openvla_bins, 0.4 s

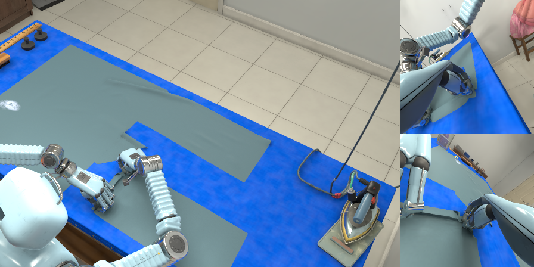R -276 144 1850, -4 70 72, -55 -61 57, 0, tips 16 82 125, 25 96 126, 6 98 127, -11 94 123, -28 97 106. L -365 260 1735, -4 69 72, -93 -28 22, 0, tips 16 -82 125, 24 -97 126, 6 -99 126, -11 -96 122, -28 -99 106. Camera 1478, 5 -68 -73

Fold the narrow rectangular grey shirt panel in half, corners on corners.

136 99 98 134 126 131 0 128 128 128 128 128 128 128 128 128 128 128 128 128 128 128 130 98 102 128 127 129 1 128 128 128 128 128 128 128 128 128 128 128 128 128 128 128
